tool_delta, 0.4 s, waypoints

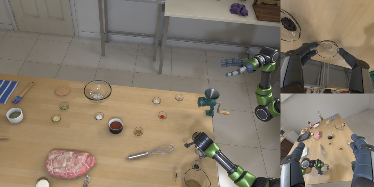R 485 933 1047, -95 31 2, 11 30 95, 123, tips 0 -71 146, 12 69 147, -12 69 147. L 413 1385 841, 25 97 6, -22 0 98, 54, tips 0 37 146, 12 -33 147, -12 -34 147. Base. Camera 1412, 4 74 68, 100 -5 0

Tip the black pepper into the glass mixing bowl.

R415467542493467510465t500519500i500481500m500481500 L498501484500499501484t500490497i500507499m500507498 B500500500
